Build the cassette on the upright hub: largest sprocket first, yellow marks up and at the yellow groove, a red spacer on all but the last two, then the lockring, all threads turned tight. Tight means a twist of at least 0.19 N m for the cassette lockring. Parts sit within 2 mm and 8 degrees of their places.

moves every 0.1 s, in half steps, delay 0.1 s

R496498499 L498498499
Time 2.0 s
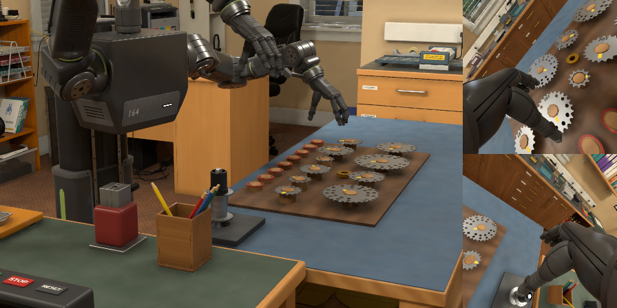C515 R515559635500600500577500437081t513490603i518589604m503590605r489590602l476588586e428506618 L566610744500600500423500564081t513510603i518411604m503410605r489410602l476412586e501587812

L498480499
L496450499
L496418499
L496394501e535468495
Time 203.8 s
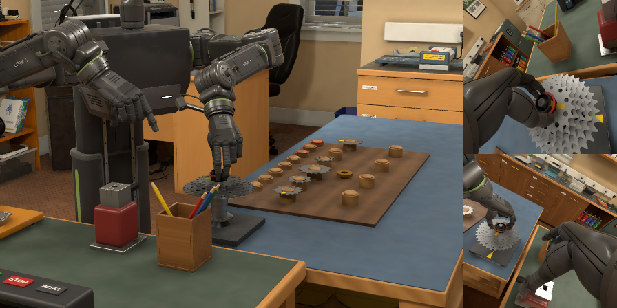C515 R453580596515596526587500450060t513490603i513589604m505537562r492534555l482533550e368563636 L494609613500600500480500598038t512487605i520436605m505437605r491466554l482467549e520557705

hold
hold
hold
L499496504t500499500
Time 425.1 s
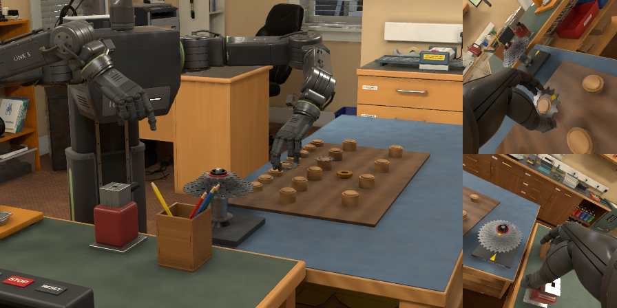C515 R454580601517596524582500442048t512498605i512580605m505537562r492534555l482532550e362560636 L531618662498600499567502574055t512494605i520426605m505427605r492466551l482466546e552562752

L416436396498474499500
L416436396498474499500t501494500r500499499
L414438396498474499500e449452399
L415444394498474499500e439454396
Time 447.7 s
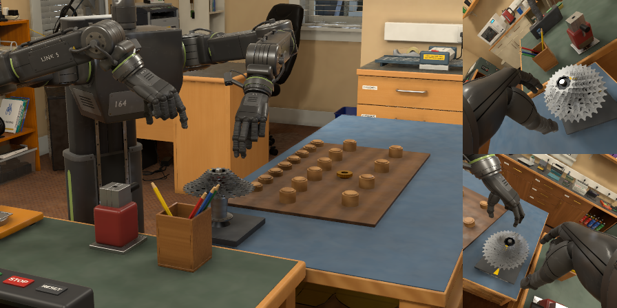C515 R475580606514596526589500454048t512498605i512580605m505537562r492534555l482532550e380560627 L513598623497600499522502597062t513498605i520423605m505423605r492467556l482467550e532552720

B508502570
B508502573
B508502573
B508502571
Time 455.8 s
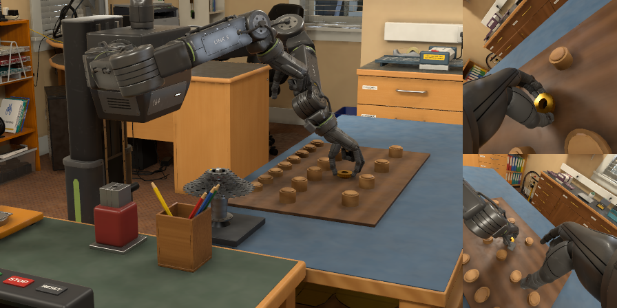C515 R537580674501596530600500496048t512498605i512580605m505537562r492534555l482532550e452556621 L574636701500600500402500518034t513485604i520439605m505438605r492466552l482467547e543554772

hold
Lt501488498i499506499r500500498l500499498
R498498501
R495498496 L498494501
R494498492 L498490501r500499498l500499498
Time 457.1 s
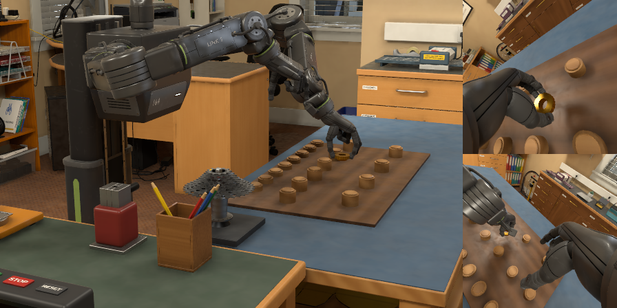C515 R534580668501596530600500496048t512498605i512580605m505537562r492534555l482532550e447558619 L571621703500600499400500497034t513485604i520439605m506438605r492464547l482465543e541545772

R488500482 L478428513502452501500e468434466
R490500483 L478426513502452501500e464434465
R490500485 L477426515502452501500e461436467
R491498487 L479426515500452500500e459438468
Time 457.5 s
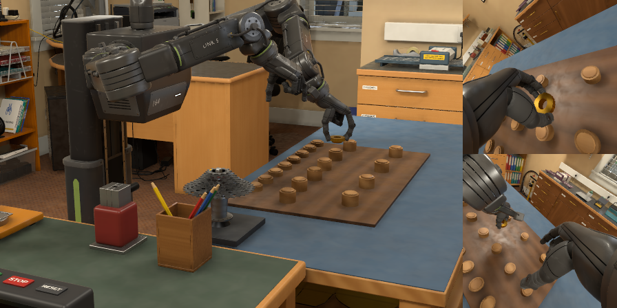C515 R532580665501596530600500496048t512498605i512580605m505537562r492534555l482532550e444558618 L568610704500600500404500472034t513485604i520439605m506438605r492464547l482465543e535534767

R492498490 L479428515500452500500e454436465
R492498490 L480434513500456500500e450438464
L485452508500468500500e460456471
L492472506e476476481
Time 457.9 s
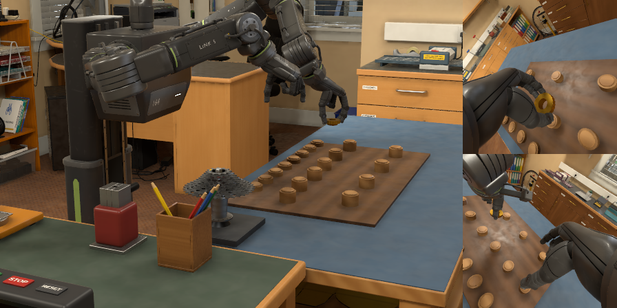C515 R531580663501596530600500496048t512498605i512580605m505537562r492534555l482532550e443558618 L565601706500600499413500451034t513485604i520439605m506438605r492464547l482465543e530526763

hold
hold
hold
hold
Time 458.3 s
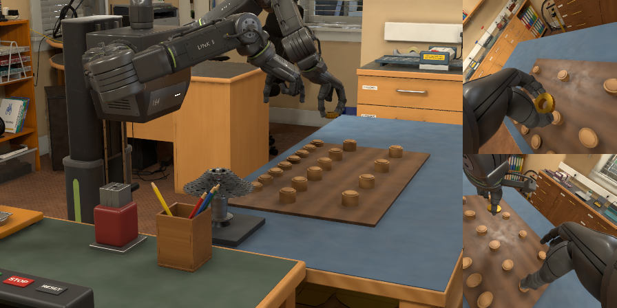C515 R531580662501596530600500496048t512498605i512580605m505537562r492534555l482532550e442559617 L564597706500600500417500444034t513485604i520439605m506438605r492464547l482465543e527523761

hold
Re498482501
Re493468502 Lt502488498
Re491458504
Re490454506
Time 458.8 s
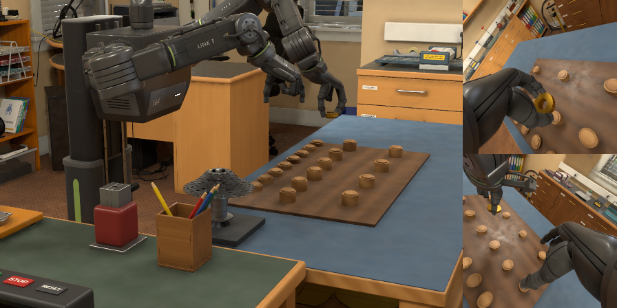C515 R531580662501596530600500496048t512498605i512580605m505537562r492534555l482532550e442556617 L564597706500600500417500444034t513485604i520439605m506438605r492464547l482465543e527523761

hold
hold
hold
hold
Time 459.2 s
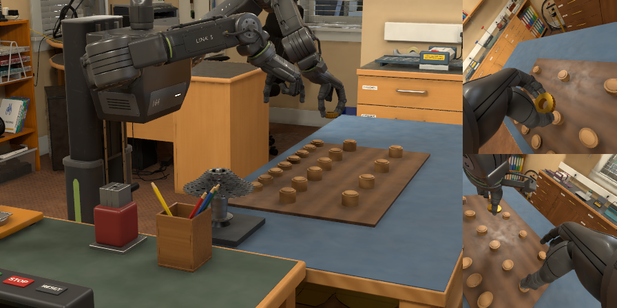C515 R531580662501596530600500496048t512498605i512580605m505537562r492534555l482532550e440551618 L564597707500600500417500444034t513485604i520439605m506438605r492464547l482465543e527523761

hold
hold
B500500497
B500499490
B501498478
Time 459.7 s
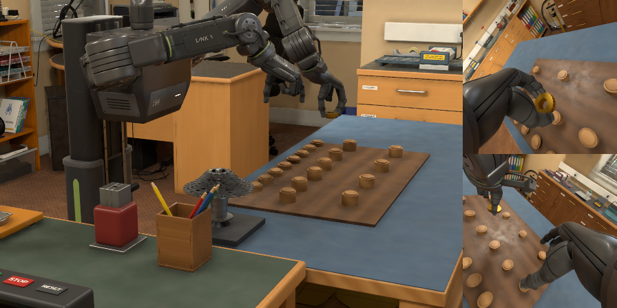C515 R531580662501596529600500495048t512498605i512580605m505537562r492534555l482532550e438551618 L564597706500600500416500445034t513485604i520439605m506438605r492464547l482465543e527523760

B502497467
B502495456
L498498499 B502494447
B502494438
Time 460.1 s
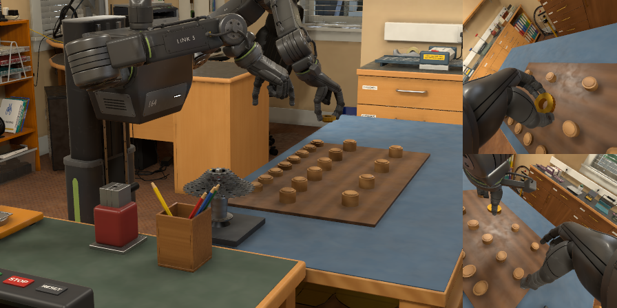C515 R523580652504596529599500486048t512498605i512580605m505537562r492534555l482532550e427551616 L560597692500600500412500453034t513485604i520439605m506438605r492464547l482465543e527523750

B503493432
B503493427
B503492424
Lt500488498 B503492422
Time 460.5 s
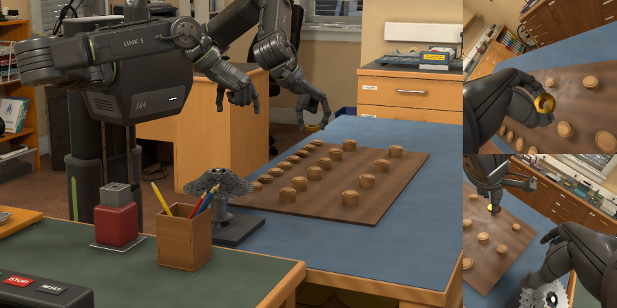C515 R501580632510596528594500467048t512498605i512580605m505537562r492534555l482532550e401551616 L546597664500600500404500472034t513485604i520439605m506438605r492464547l482465543e526523727

B503492423
B503493425
B503493430
B503493435
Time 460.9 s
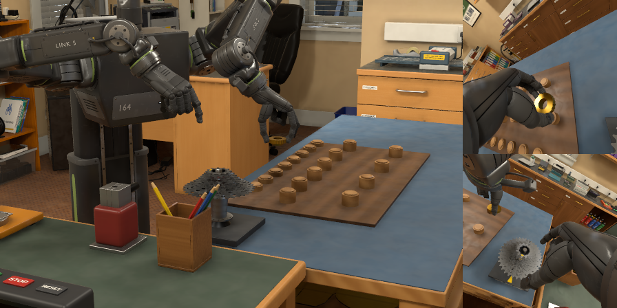C515 R468580613517595524582500443048t512498605i512580605m505537562r492534555l482532550e364551626 L519597632500600500400500497034t513485604i520439605m506438605r492464547l482465543e516523697

B502494442
B502495451
B502496461
B501497472
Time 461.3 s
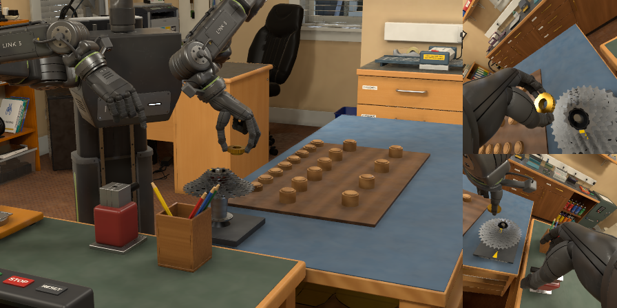C515 R447580606520595522573500431048t512498605i512580605m505537562r492534555l482532550e349551633 L501597618500600500401500513034t513485604i520439605m506438605r492464547l482465543e509523684

B500498484
hold
hold
hold
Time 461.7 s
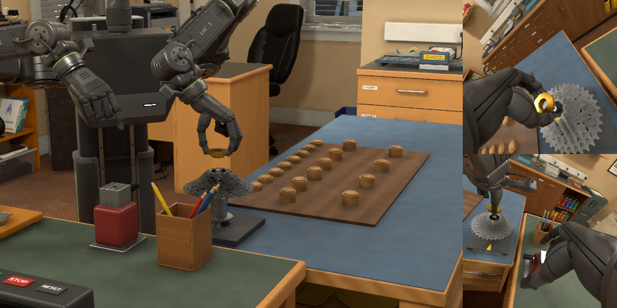C515 R439580605522595520569500427048t512498605i512580605m505537562r492534555l482532550e343551637 L493597613500600500402500518034t513485604i520439605m506438605r492464547l482465543e505523679

hold
hold
hold
hold
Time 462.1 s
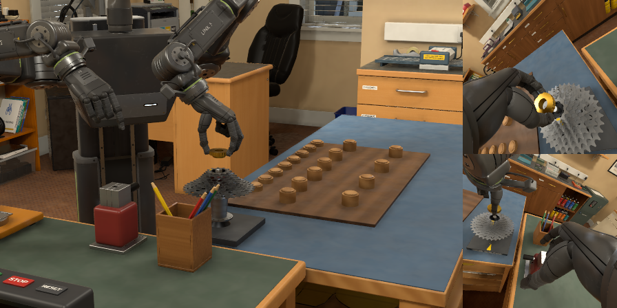C515 R439580605521596520569500428048t512498605i512580605m505537562r492534555l482532550e343551637 L494597613500600500402500518034t513485604i520439605m506438605r492464547l482465543e505523679

hold
L501510502
L499520502
L499528502
L499526502
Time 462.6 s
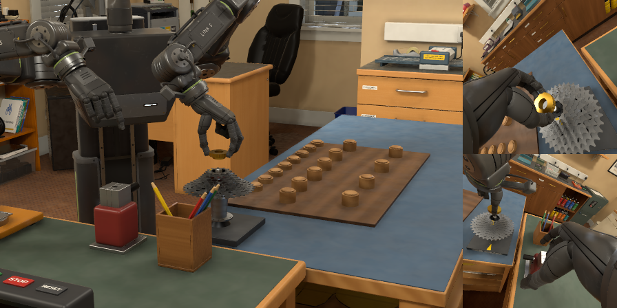C515 R439580605521596520569500428048t512498605i512580605m505537562r492534555l482532550e343551637 L494598613500600500402500518034t513485604i520439605m506438605r492464547l482465543e505523679

L501518502
L501510502
hold
hold
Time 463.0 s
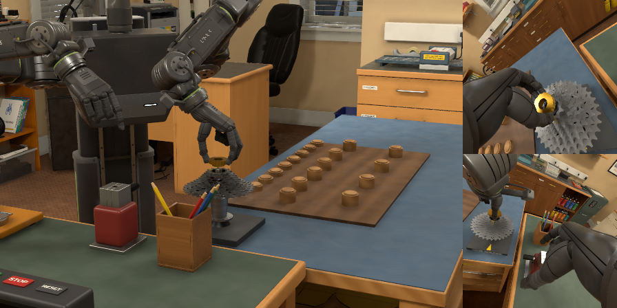C515 R439580605521596520569500428048t512498605i512580605m505537562r492534555l482532550e343551637 L493602613500600500402500518034t513485604i520439605m506438605r492464547l482465543e505525677

hold
L501500502
L501502502
L501504502
L501506502
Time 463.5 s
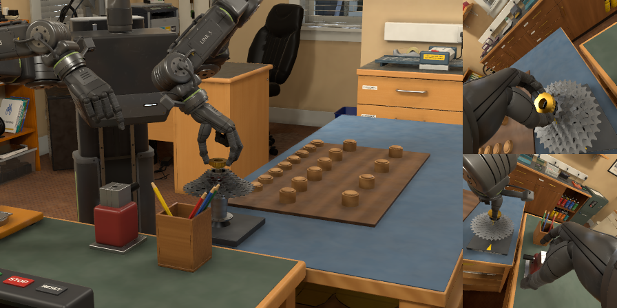C515 R439580605521596520569500428048t512498605i512580605m505537562r492534555l482532550e343551637 L493603613500600500402500518034t513485604i520439605m506438605r492464547l482465543e505525677

L501508504
L501510504
L501512504
L501512502
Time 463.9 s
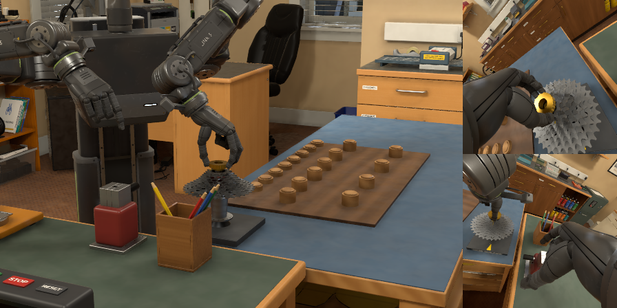C515 R439580605521596520569500428048t512498605i512580605m505537562r492534555l482532550e343551637 L493604613500600500402500518034t513485604i520439605m506438605r492464547l482465543e505526677

hold
hold
hold
L501500504500502500500
L501500504500508500500
